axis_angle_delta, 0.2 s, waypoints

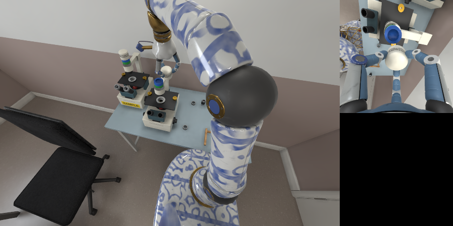R 454 267 397, 18 -1 -98, 92 -35 17, 44, tips 0 -30 146, 26 15 146, -26 16 146. Base. Camera 10 165 717, 55 11 -83, 19 -98 0

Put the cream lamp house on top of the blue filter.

position: -0.7 3.2 1.7; rotation: -0.07 -0.10 0.99 5.5; gripper: 2.9; thumb: 0.0 2.4 -1.1; index: -2.9 -1.7 -1.6; middle: 3.0 -1.8 -1.8
base: 0.0 0.0 0.0
